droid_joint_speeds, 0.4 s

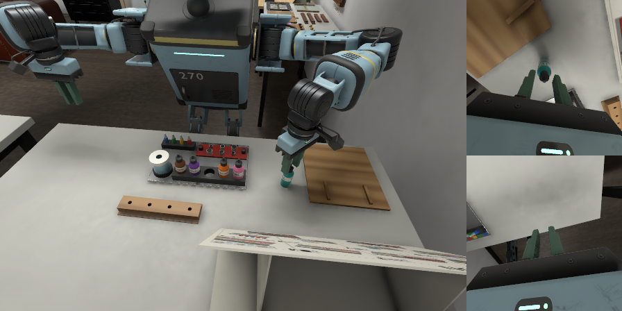R joints 127 76 -74 126 -74 107 -124, 373 -355 169, 1 0 -100, -5 -100 0, 19. L joints 141 57 -112 107 -80 83 -88, 494 311 84, 1 0 -100, 70 -71 0, 35. Torso joints 384. Base. Camera 925 183 543, -70 -5 -71, -10 100 2

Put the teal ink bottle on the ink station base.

[0.00, 0.00, 0.00, 0.00, 0.00, 0.00, 0.00, 0.83, -0.02, 0.00, 0.00, 0.00, -0.01, -0.01, 0.00, 1.00, 0.000, 0.000, 0.000, 0.000]
